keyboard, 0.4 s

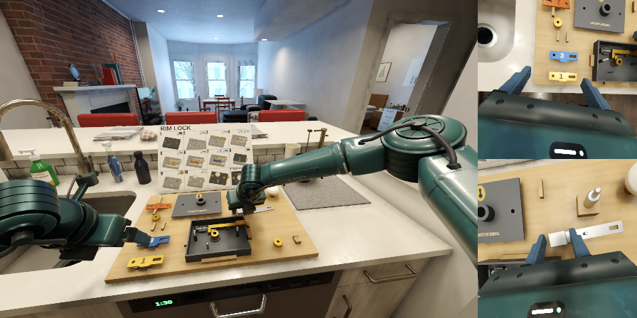R 9 404 469, -12 87 48, 97 0 25, 46. L -261 322 273, 2 85 52, 100 -1 -2, 98. Base. Camera 1358, 0 41 91, 100 0 0

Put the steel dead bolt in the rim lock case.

R> x46
